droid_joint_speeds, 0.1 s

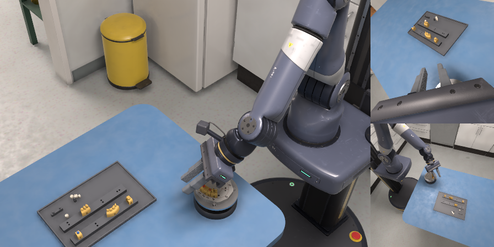R joints -11 23 113 -73 29 -70, 514 -16 112, 59 -35 -72, -57 -82 -7, 27. Torso joints 513. Base. Camera 985 540 1061, -45 -54 -72, -77 64 0

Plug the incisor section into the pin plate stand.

[0.59, 0.17, -0.21, -0.58, -0.85, -0.38, 0.75, 0.000, 0.000, 0.000, 0.00]
